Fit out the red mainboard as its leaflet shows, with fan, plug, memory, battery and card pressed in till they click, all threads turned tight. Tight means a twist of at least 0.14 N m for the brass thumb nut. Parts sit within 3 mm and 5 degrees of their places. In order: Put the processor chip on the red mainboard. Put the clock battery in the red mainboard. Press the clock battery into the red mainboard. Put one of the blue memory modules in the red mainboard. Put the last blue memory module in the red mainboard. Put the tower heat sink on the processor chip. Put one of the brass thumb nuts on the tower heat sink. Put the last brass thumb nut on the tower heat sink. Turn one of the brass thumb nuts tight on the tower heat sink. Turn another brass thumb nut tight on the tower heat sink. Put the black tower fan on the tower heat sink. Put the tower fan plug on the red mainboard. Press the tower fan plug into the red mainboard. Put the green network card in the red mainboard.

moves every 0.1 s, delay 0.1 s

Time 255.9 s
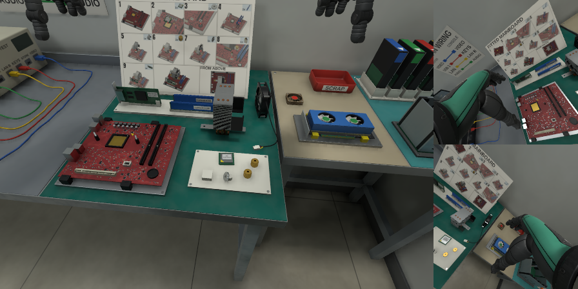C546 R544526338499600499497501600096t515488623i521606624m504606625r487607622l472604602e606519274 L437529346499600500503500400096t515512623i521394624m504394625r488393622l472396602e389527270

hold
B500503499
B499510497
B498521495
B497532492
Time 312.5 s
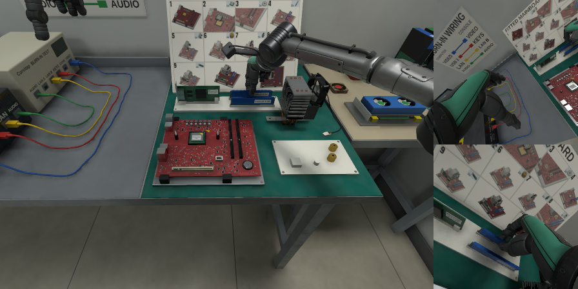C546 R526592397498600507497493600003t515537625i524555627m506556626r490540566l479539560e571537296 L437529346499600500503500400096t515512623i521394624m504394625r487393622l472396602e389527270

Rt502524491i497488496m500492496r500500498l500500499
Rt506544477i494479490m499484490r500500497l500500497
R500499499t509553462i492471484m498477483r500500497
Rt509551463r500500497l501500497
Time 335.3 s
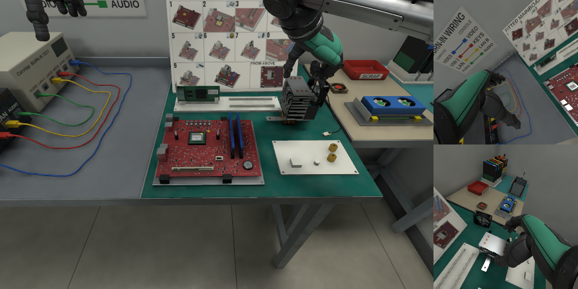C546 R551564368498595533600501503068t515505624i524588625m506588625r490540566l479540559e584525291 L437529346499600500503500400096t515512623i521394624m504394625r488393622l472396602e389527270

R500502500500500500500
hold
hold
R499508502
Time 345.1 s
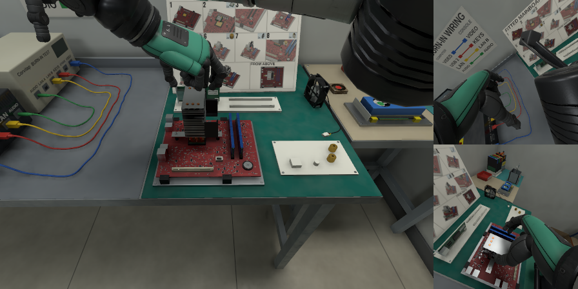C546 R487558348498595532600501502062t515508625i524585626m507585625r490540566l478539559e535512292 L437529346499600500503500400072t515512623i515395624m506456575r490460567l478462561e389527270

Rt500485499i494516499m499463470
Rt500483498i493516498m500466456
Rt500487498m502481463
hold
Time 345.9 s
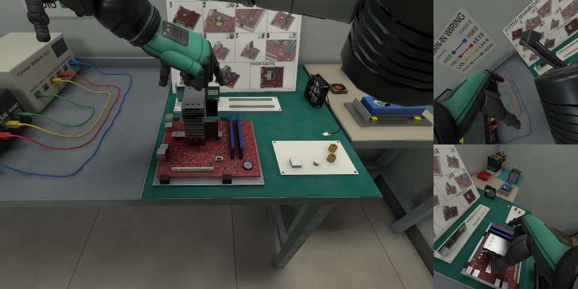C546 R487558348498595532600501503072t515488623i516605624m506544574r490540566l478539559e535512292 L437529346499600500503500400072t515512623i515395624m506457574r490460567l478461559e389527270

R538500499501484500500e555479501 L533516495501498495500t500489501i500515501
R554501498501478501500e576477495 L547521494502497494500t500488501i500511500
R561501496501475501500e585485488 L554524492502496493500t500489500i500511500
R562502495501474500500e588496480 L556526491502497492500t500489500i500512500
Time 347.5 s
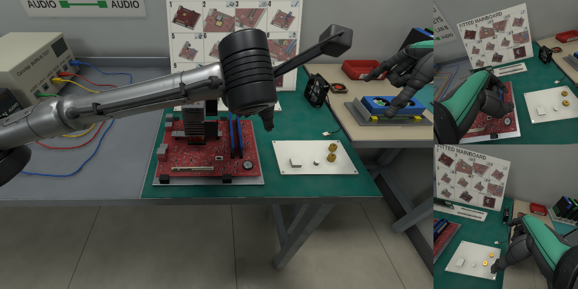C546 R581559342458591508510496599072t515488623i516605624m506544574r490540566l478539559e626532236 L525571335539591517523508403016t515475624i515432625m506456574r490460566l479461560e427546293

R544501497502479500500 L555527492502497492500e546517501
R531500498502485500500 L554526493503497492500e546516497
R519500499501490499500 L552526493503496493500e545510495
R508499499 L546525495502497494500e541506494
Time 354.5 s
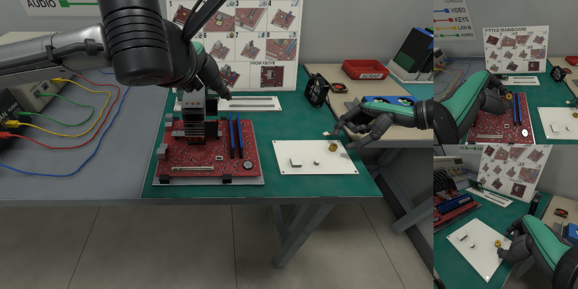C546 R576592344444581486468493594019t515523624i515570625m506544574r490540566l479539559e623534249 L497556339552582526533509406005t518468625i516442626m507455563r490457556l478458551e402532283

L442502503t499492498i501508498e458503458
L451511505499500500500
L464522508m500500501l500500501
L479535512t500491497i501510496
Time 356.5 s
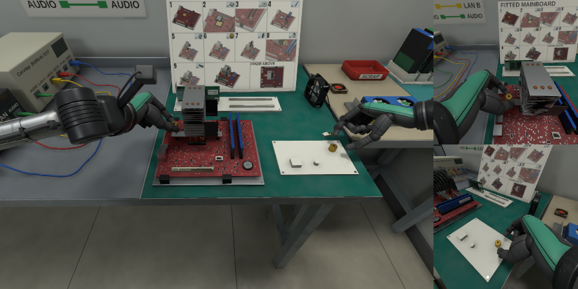C546 R576593344444581486468493594019t515523624i515570625m506544574r490540566l479539559e623535249 L472584348552581525533508406006t518468625i516441626m507455563r490457556l478458551e384544264

R496504499501500500500
R492509498501500501500
R491510497501500501500
R493509497501500501500
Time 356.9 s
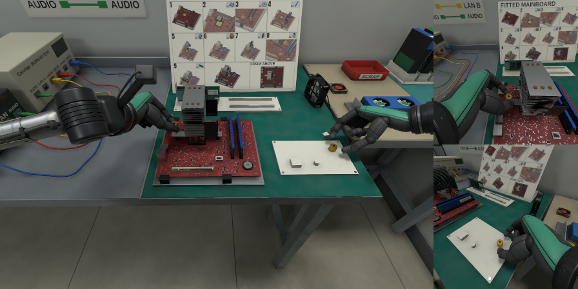C546 R574595344443581487468492594019t515523624i515570625m506544574r490540566l479539559e623535249 L472584348552581525533508406006t518468625i516441626m507455563r490457556l478458551e384544264

R496505498
hold
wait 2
Rt500504500i500494500
hold
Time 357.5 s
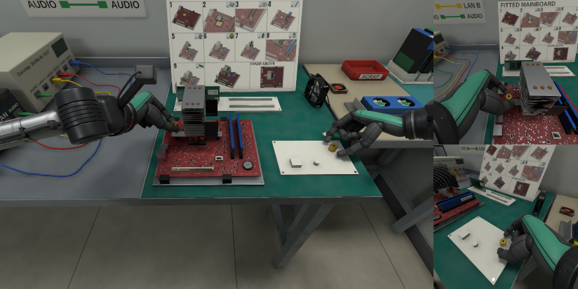C546 R573597343442581488468491594019t515523624i515570626m506544574r490540566l479539559e623536249 L472584348552581525533508406006t518468625i516441626m507455563r490457556l478458551e384544264

Rt500504500i500494500
Rt500503500i501494500
Rt500503500i501494500
Rt500503500i501494500
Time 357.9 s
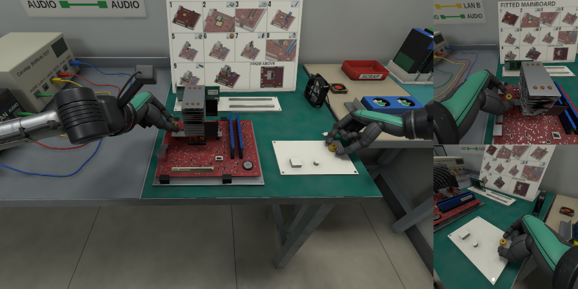C546 R573597343442581488468491594010t515528624i516562626m506544574r490540566l479539559e623536249 L472584348552581525533508406006t518468625i516441626m507455563r490457556l478458551e384544264

Rt499504500i500494500
Rt500501500i500497500
Rt500505499i501493498m500500499r500500499
Rt501512497i502487495m500500497r500500497l500500498
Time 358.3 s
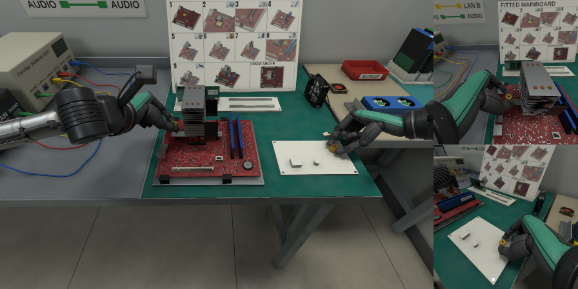C546 R573597343442581488468491594007t515529625i516558626m506544574r490540566l479539559e623536249 L472584348552581525533508406006t518468625i516441626m507455563r490457556l478458551e384544264

Rt502518495i503484493
Rt502518494m500500497r500500497l501500497
Rt502520494i503484494m500500497r500500497
Rt502519494m500500497r500500497l501500498
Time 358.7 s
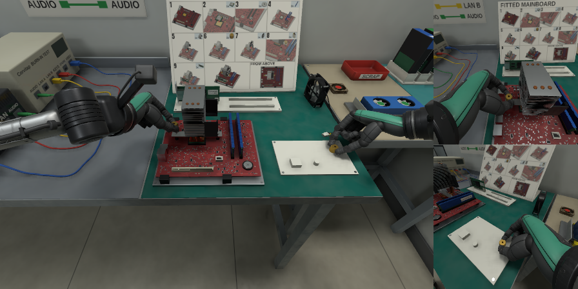C546 R573597343442581488468491594005t515530624i517556625m506544571r490540563l479540557e623536249 L472584348552581525533508406006t518468625i516441626m507455563r490457556l478458551e384544264

Rm500500497r500500497l500500498
hold
Ri502482493m500500497r500501497l500500498
hold
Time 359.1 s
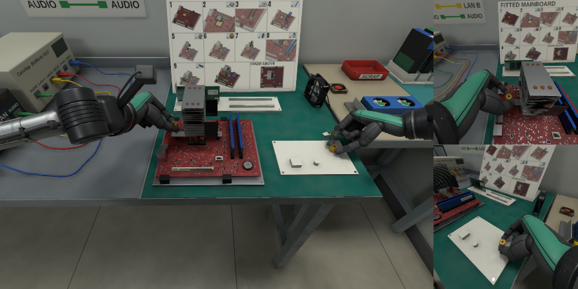C546 R573597343442581488468491594004t515531624i517557626m506544567r490540560l479540554e623536249 L472584348552581525533508406006t518468625i516441626m507455563r490457556l478458551e384544264

R500494500m500500497r500501498l500501498
R499483500
R490478499
R475481499t502517494m500501498r499501499l500501499e500492501
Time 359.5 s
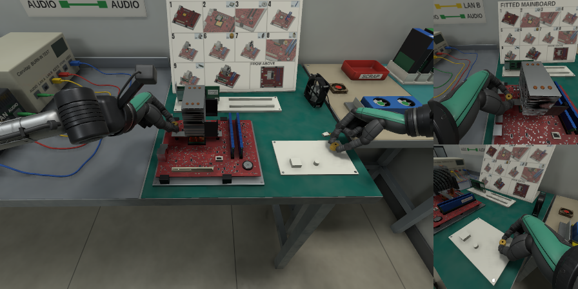C546 R573594343442581488468491594004t515531624i516557626m507544564r490541557l479540552e623535248 L472584348552581525533508406006t518468625i516441626m507455563r490457556l478458551e384544264

R460487499e497491508
R447490499 L499499500
R439492498r500502499
R437493497500500499500
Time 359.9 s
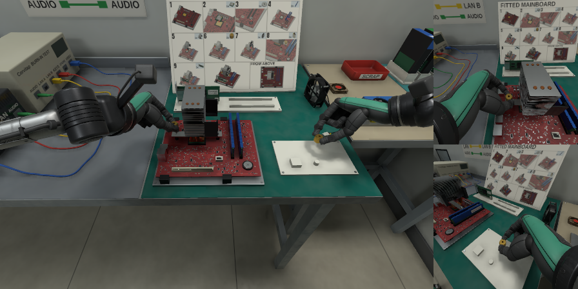C546 R557588343442581488468491594005t515531624i516557626m507545562r490542556l478541551e622532251 L472584348552581525533508406006t518468625i516441626m507455563r490457556l478458551e384544264

R437492497e484482529
R437492498500500500500e480481532
R438492498e477482532
R438493497e473486533
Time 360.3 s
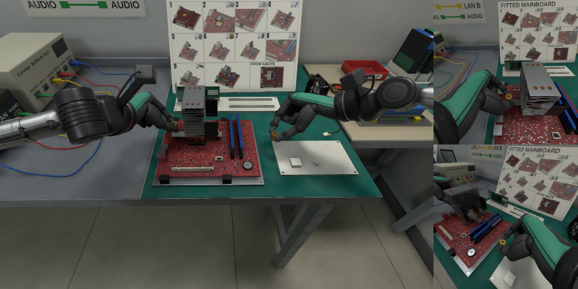C546 R530584342443581487467492594005t515531624i516557626m507545562r490543556l478541551e616525263 L472584348552581525533508406006t518468625i516441626m507455563r490457556l478458551e384544264

R443494502500500500500e470488533
R452501510e467492533
R466504517e471494526
R481506517
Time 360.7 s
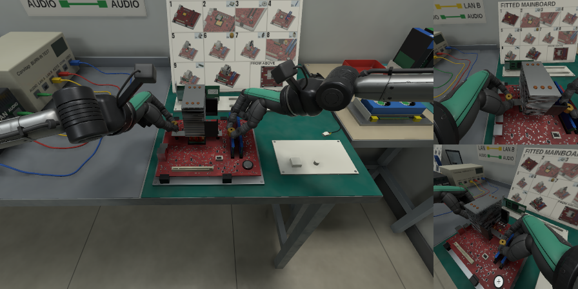C546 R506583343444581486466493594005t515531624i516557626m507545562r490543556l478541551e603520277 L472584348552581525533508406006t518468625i516441626m507455563r490457556l478458551e384544264

R493504512
R499503505
hold
hold
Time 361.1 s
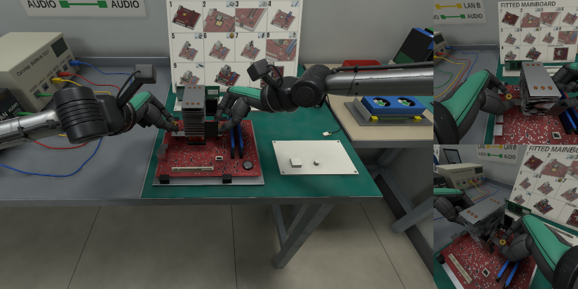C546 R500585348444581486467493594005t515531624i516557626m507545562r490543556l478541551e598521282 L472584348552581525533508406006t518468625i516441626m507455563r490457556l478458551e384544264

hold
R501499502 L500503502
R501500503 L499507504
R500502502 L499507503
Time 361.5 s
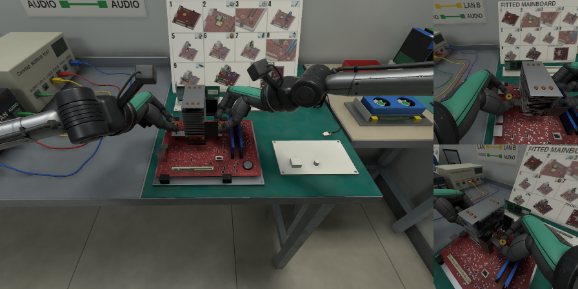C546 R500585349443581486467493594005t515531624i516557626m507545562r490543556l478541551e598521282 L472586349552581525533508406006t518468625i516441626m507455563r490457556l478458551e384545265

R500503500 L499505501
R500503500 L500502501
R500503501 L500501501
R501502500 L501501500
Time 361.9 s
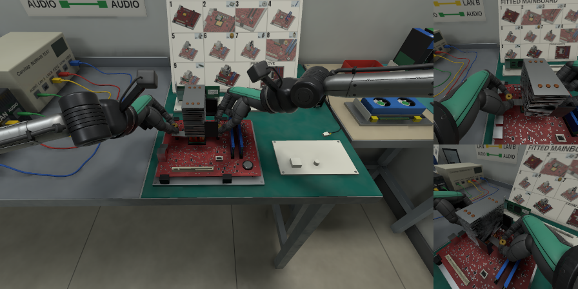C546 R500586349443581486467493594005t515531624i516557626m507545562r490543556l478541551e597522282 L472587349552581525533508406006t518468625i516441626m507455563r490457556l478458551e385545265

L502501499
R501500499 L501500498
R500499498 L500500498
R499499498 L499500499
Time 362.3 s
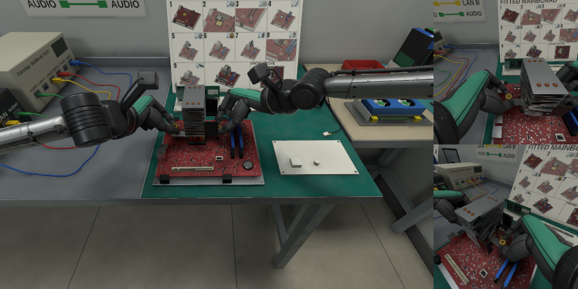C546 R501587349443581486467493594005t515531624i516556626m507545562r490543556l478541551e597522282 L472587349552581525533508406005t518468625i516441626m507455564r490457556l478458551e385546265

R498500499 L498500499
R498500500 L498500500
R499500501 L499500501
R501501501500504499500e498494500 L500501502500503500500
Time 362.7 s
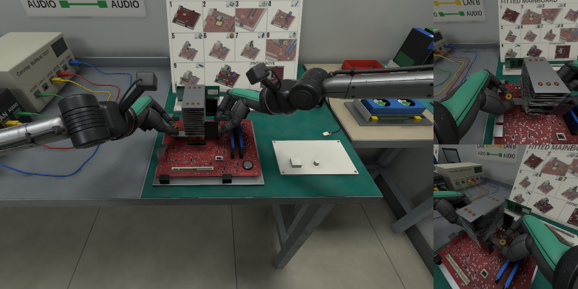C546 R500587349443581486467493594005t515531624i516556626m507545562r490543556l478541551e597522283 L471588349552581525533508406006t518468625i516441625m507455564r490457556l478458551e384546264

R502503499500508500500e497487499 L501502502500508500500
R501502497500511500500 L500502501500512500500
R500502498500514500500 L499501501500514500500i501508498
R500501498500516500500 L500499502500515500500t500490497i501509498e498490498
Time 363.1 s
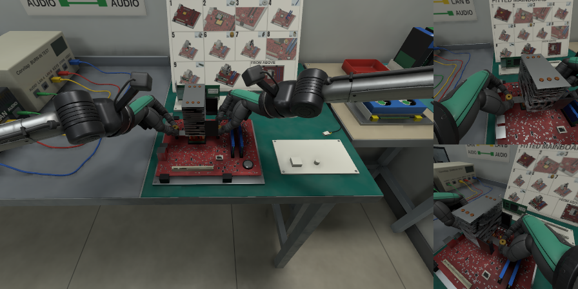C546 R500587348443582493479493597005t515531624i516557626m507545562r490543556l478541551e597518282 L472588349555582518520508402006t518469625i516442625m507455564r490457556l478458551e384545263

R500501498500517500500 L500499502500516500500t500488496i502510497
R500501498500517500500 L499499502500517500500t500489497i502509497m500500499
R500501498500517501500 L499499503500517500500t500488496i501510496
R499501498500517501500 L500498503500516500500t500486496i501512496
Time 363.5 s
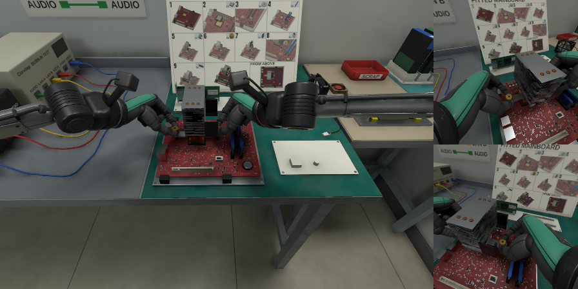C546 R501588349443582507503493600005t515531624i516557626m507545562r490543556l478541551e599527282 L472589349557582504496507400006t518469625i516442626m507455563r490457556l478458551e383542263

R499500498500516500500e493503506 L500498502500515500500t500484495i502513495
R499500499500510500500 L500498502501510500500t501482494i503514495
Lt501480494i503516494
R500500500499501500500 L500498500500501499500
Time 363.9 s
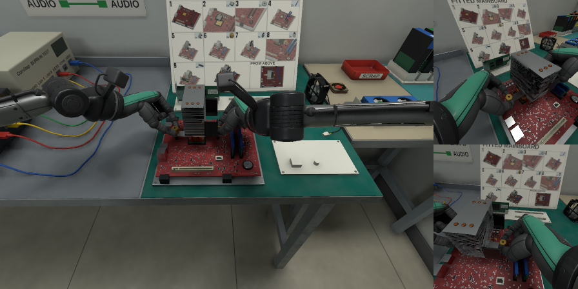C546 R501588348445581518521493597005t515531624i516557626m507545562r490543556l478541551e598529283 L472589349557582494478508403005t518469625i517443625m507455563r490457556l478458551e384541265

hold
L500498500500500500500t501481494
hold
hold
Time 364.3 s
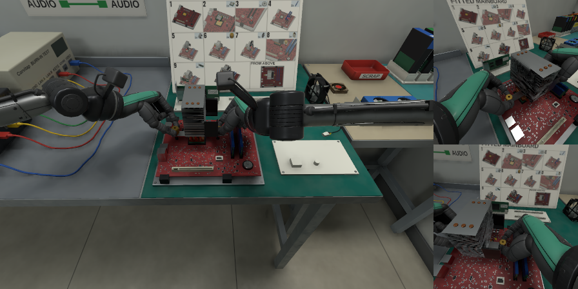C546 R501588348445582517522494597005t515531624i516557626m507545562r490543556l478541551e597529283 L472589349557582493478508403005t518469625i516443625m507455563r490457556l478458551e384541265

Rt502514496i502486494 Lt501484495i502513495
Rt501505499i501495498 Lt500494498i500505498
Rt500499500i500501500 Lt500501500i500499500
Rt500499500i500501500 Lt500501500i500499500
Rt500499500i500502500 L499499500t500501500i500498500
Rt500498500i499502500 Lt501501500i500498500
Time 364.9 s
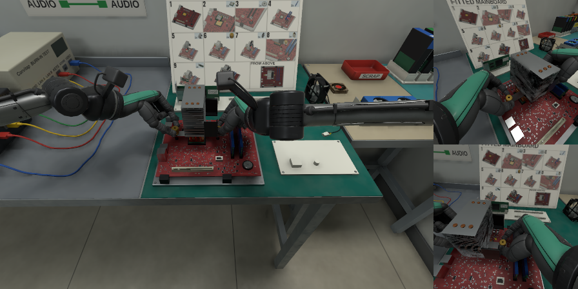C546 R501588349445582517521494597008t514529624i516558626m507545562r490543556l478541551e597529283 L472588349558582494478508403008t517471625i516441626m507455563r490457556l478458551e384541265

Rt500496500i499504500 Lt500503500i499495500m500500501r500500501l500500501
Lt498502499i499495500m500502504r500500503l500502503
Rt501496500i500502500 Lt498500499m500501508r500501503l501503504
Lt498498500m500501504r500502506l501502505
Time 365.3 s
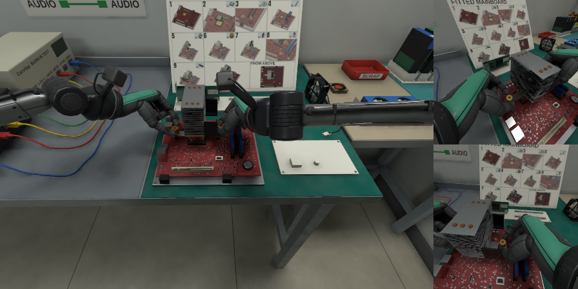C546 R501588349445582517521494597012t514526624i515562626m507545562r490543556l478541551e597529283 L472588350557582494478508403013t517474625i515437625m507455564r490457557l478459552e384541265

R499500499501499500500 L500500499500499500500t499498500m500500502r500501504
R500499498502495500500 L500501498500494501500m500500502r500500503l500500503
R501499497502489500500 L500502496500489502500r500500502
R498499499502485500500 L498502496501485502500r500500502l500500502
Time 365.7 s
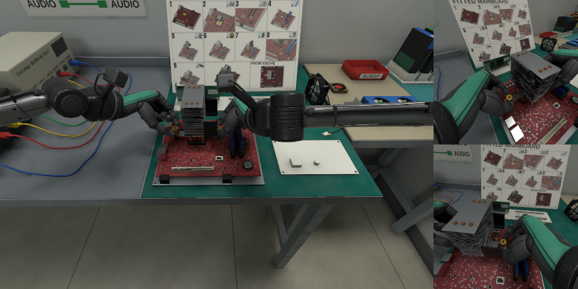C546 R501588348444581516519493598014t514524624i516562626m507545562r490543556l478541551e598529283 L472589349557582496482507402011t516472625i515435626m507457569r490459563l479461557e384541264

R495500500501485500500t500501500i500501500m500500501r500499501l500500501 L494500496501484501500m499500502
R495500494500490500500t500503500 L492500492500490500500m499500502r500501502e493498490
R498500487500496501500t500505500r500500501 L494500486500496499500m500500502
R510500488e510499491 L509499489m500500502
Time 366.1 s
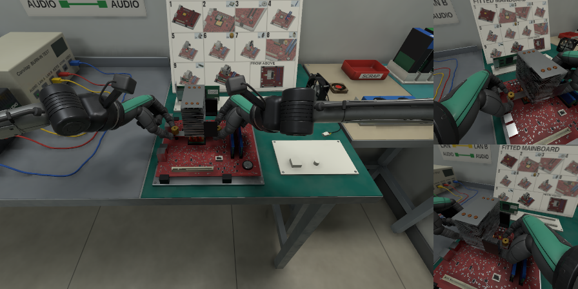C546 R499588347442581507499491600014t515525624i515564626m507545563r490542557l478541552e600528281 L470589347556583507501508400011t516472624i515435626m506457572r490459565l479461559e382540261

R522500495t500503500i500495499 L524499497m500500502
R520500511t500501500i500489498 L524499512
R508499524i501487497 L512500524i501507499
R491499521i500498499m500499503r500499502l501499502 L488499521
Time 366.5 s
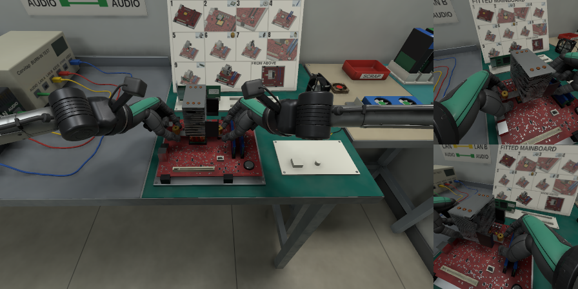C546 R505588346441580506499491600011t515529624i515565626m507545563r490543557l478541552e604527278 L475589347556582508502508400012t516472624i515433626m506457574r490460566l479461559e384541264

R478500507i500503500m500499505r500498503l501498502 L472499507i500501500
R481499487m500499505r500498503l501498503e494501505 L475499489t497497499
R489500473m500500504r500499503e504502497 L489499475t493491498
R505501479t508501501 L511501478t497494499e497499495
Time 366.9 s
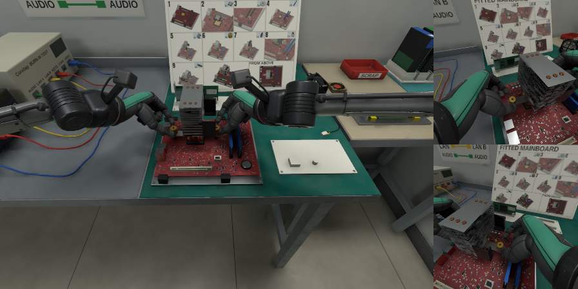C546 R499588348441581506498491600011t512528624i515565625m507543568r490541560l479539555e600527282 L468589349556582508502508400013t516474625i515435626m506457574r490460566l479461559e381541260

R521501492t502500500m500500502r500500502l500500501 L526501493t500498500
R521501511i500492499l500500501 L525499512t501500500
R510500524t499500500i500489498 L513500523
R491498521i500496499m500500501r500500501l500500501 L488499521t500501500
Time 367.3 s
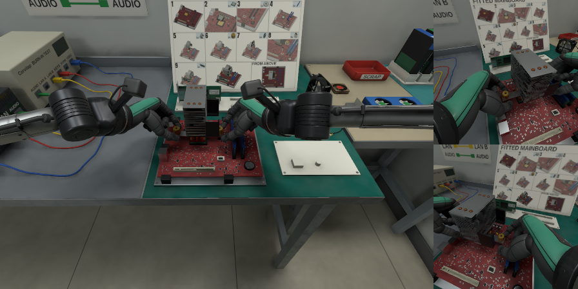C546 R505588346441581506499491600012t516529624i515568626m507543570r490541562l478539556e604528278 L475589347556582508502508400011t515470624i515433626m506457574r490460566l479461559e384541264

R477499507i500499500m500500502r500500502l500500502 L473499508
R480499487i500501500 L475499489
R489501473t507501501e504503497 L489499475t494491499
R506502478t509502501i500501500 L511501478t497494499
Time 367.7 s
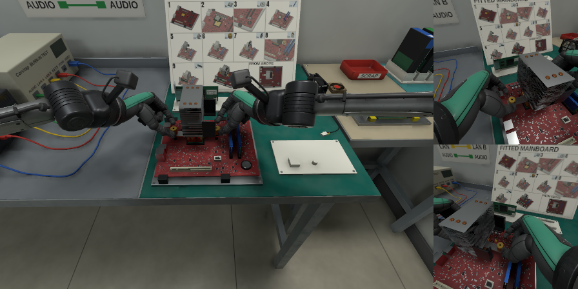C546 R500587350441581506498491600011t509528624i515564625m507543572r490541564l478539558e599528282 L469589351556583508502508400015t517476625i515435626m506457574r490460566l479461559e382541263

R522501492t502501500i500499500m499500501 L525501493t500498500e508500512
R521501511i500492499 L524499511
R509499525500500500500i500489499 L513499524t501501500i501506499
R491499521i500496500r500500501l501500501 L488500521
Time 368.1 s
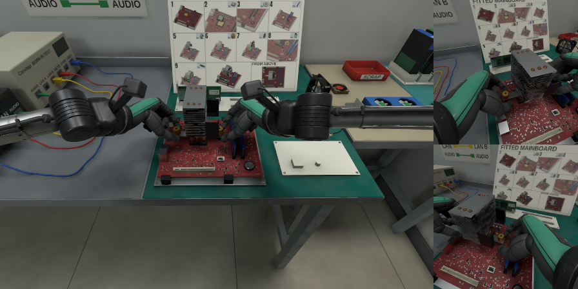C546 R505588346441581506499491600011t516529624i515567626m506543573r490541564l478539558e604528278 L475589347556582508502508400011t515470624i515433626m506457574r490460566l479461559e384541264

R477499506t499499500i500499500m500500501 L472499508
R481499486i500501500 L475499489t497496499
R489501473t507501501e506504496 L489499475t493490498
R506502479t508502501e512502490 L511501478
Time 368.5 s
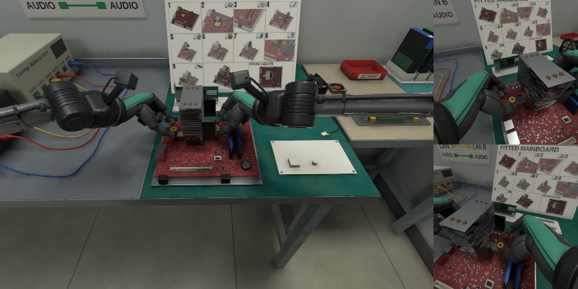C546 R500588350441581506498491600011t509528624i515564626m506543573r490541565l479539559e599528282 L469589351556583508502508400015t517476625i515435625m506457574r490460566l479461559e382541263

R522501492t502501500 L526500492t500499500
R521501511i500492498 L524499511i500501500e514500521
R509499524t499500500i500489498 L513499524i501506499e515498521
R491497521i500496499 L489499522e504496506
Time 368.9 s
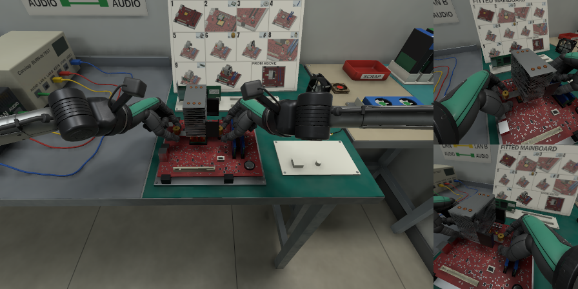C546 R505588346441581507499491600011t516529624i515567626m506543574r490541565l479539559e604528278 L475589347556582508502508400011t515471624i515433626m506457574r490460566l479461559e384541264

R477499506i500499500 L473499507e492494490
R481500486i500501500r500500501 L475499488
R489502473t507501500 L488499476t494491498
R505502479t508501500i500501500 L510501479t497494499
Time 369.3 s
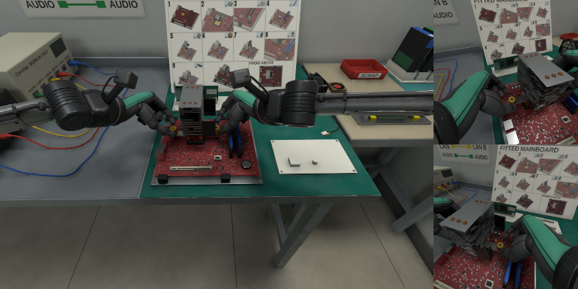C546 R500587349441581506498491600010t509528624i515564625m506543574r490541566l479539559e599527282 L469589350556583508502508400014t517475625i515435625m506457574r490460566l479461559e382539263

R521501492t502500500e515498486 L526501492t500499500
R521501511i500492499 L524500511i500501500
R510499524t499500500i500489498 L513499524
R491498521i500496499 L488499521
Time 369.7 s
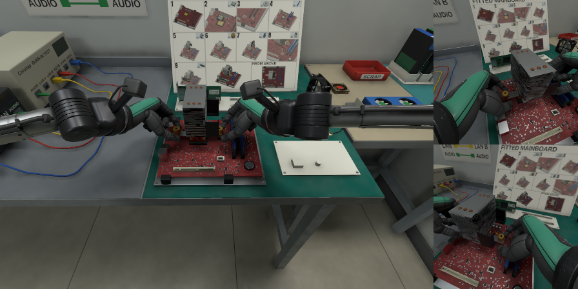C546 R505588346441581507499491600012t516529624i515567626m506543574r490541566l479539559e604528278 L475589347556582508502508400011t515470624i515433626m506457574r490460566l479461559e384541264

R477499506i499500500 L473499507
R481500486i500502501 L475499489
R489501472e506505496 L488499476t493491498
R506502479t508502501e513502489 L510501478
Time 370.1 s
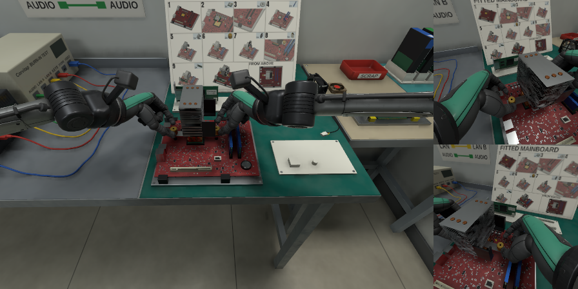C546 R500588349441581506498491600011t509528624i515565625m506543574r490541566l479539559e599528282 L469589350556583508502508400015t517475625i515435626m506457574r490460566l479461559e382540263

R522501493t502501500i500498499e517498485 L526501492t500499500
R521501511i500491498 L524500511
R509500524t499500500i500489498 L512500524e515499521
R491497521i500496499 L488498522e504493506
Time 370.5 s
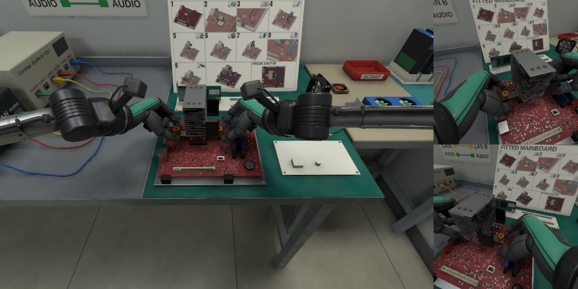C546 R505588346441581507499491600011t516529624i515567626m506543574r490541566l479539559e604528278 L475590347556582508502508400011t515471624i515433626m506457574r490460566l479461559e384542264

R477499507i499500500 L473499507
R481500486i500502500 L475500488
R489502473 L489500475t493491498
R505502479t508501500 L510501479
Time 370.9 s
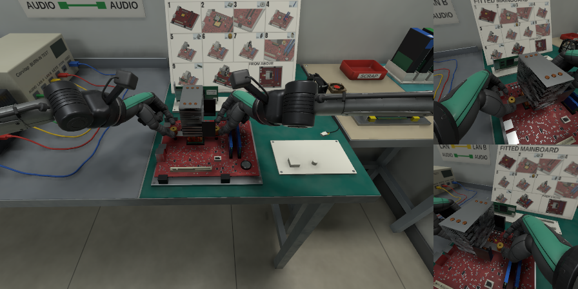C546 R500588350441581506498491600010t509528624i515564625m506543574r490541566l479539559e599527282 L469589350556583508502508400015t517475625i515435626m506457574r490460566l479461559e382540263

R522501492t502500500i500498500e515498486 L525500493t500499500
R521501511i500492499 L524499511
R509499524t499500500i500489499 L513499523
R491498521t499500500i500496500 L488499521
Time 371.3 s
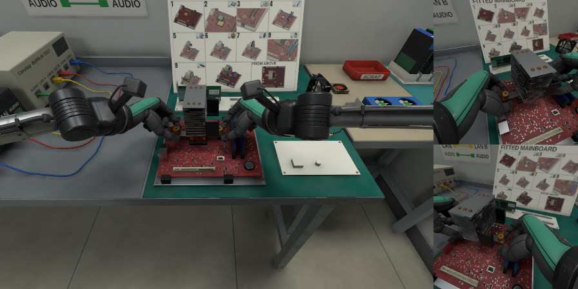C546 R505588348441581507499491600011t516529624i515566625m506543574r490541566l479539559e602527279 L476589349556582508502508400011t515471625i515434626m506457574r490460566l479461559e385541266

R477499506i500499500 L472500508e492493490
R481500486i500501500 L475500489
R489501473t507501501 L489499475t493491498
R506502479t508502501e515502488 L511501478
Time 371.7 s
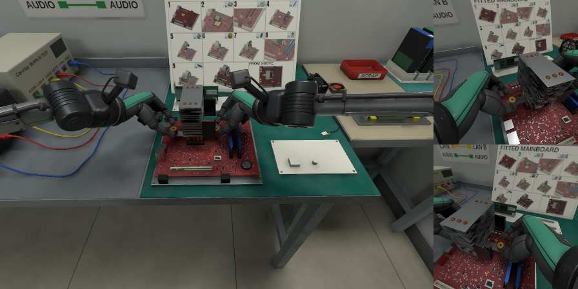C546 R500588349441581506498491600011t509527624i515564625m506543574r490541566l479539559e599527282 L469589350556583508502508400015t517476626i515435626m506457574r490460566l479461559e382540263

R522501492t502501500 L526500493t499499500
R521501511 L524499511
R511500525t499500500i500489498 L512500524t501501500
R502497522i500496499 L488499522t501500500
